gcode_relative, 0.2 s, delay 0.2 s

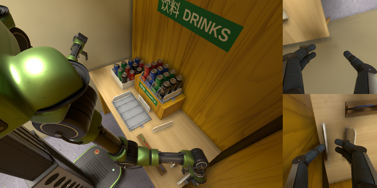R 377 -628 94, 4 15 -99, 29 94 15, 26, tips 0 -22 145, 12 21 147, -12 21 147. L 515 600 212, 19 18 -97, -82 58 -5, 72, tips 0 45 146, 12 -44 146, -12 -44 147. Base. Camera 45 -471 1010, 52 38 -77, 65 -76 6

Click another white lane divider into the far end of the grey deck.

T1 G91 G1 X8.6 Y-4.9 Z-16.5 A0.0 B0.0 C0.0 S9.7
T1 M100 (thumb) 0.0 2.0 0.0
T1 M100 (index) 0.0 -2.8 0.0
T1 M100 (middle) 0.0 -2.8 0.0
T2 G91 G1 X0.0 Y0.0 Z0.0 A0.0 B0.0 C0.0 S72.6
